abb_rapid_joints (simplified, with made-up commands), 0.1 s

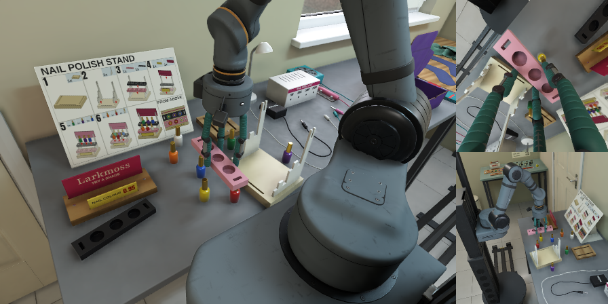R joints 64 -83 21 128 -7 36 7, 396 -44 143, -1 2 -100, -1 100 2, 61. Torso joints 790. Base. Camera -16 258 582, 61 -47 -64, -56 -82 8
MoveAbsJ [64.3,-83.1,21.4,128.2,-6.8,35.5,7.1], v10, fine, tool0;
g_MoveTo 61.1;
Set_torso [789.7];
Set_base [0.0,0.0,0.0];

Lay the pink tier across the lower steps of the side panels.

MoveAbsJ [67.1,-79.5,20.7,128.3,-7.6,36.0,-5.2], v200, fine, tool0;
g_MoveTo 50.8;
Set_base [0.0,-0.2,0.0];
